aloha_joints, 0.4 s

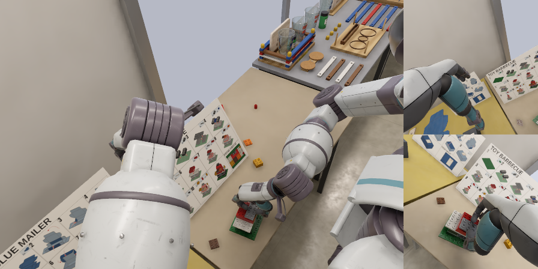R joints 58 25 -90 131 7 -100 82, 389 94 85, 1 -1 -100, 98 20 1, 14, tips 25 34 134, 27 79 135, 9 56 79. L joints 105 80 -66 134 78 -86 53, 520 327 506, 0 0 -100, -100 0 0, 119, tips 22 14 152, 30 -130 154, 6 -130 154. Torso joints 534. Base. Camera 110 518 1052, 50 -46 -74, -76 -64 -12
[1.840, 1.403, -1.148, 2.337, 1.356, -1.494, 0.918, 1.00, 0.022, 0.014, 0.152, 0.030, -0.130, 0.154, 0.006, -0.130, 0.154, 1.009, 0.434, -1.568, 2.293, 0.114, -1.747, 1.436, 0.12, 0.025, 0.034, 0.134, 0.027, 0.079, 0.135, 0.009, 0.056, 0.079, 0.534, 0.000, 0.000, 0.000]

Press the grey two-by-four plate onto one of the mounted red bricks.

[1.840, 1.402, -1.148, 2.337, 1.355, -1.495, 0.918, 1.00, 0.022, 0.014, 0.152, 0.030, -0.130, 0.154, 0.006, -0.130, 0.154, 1.005, 0.436, -1.571, 2.288, 0.108, -1.739, 1.437, 0.00, 0.025, 0.037, 0.133, 0.027, 0.075, 0.133, 0.009, 0.056, 0.079, 0.534, 0.000, 0.000, 0.000]
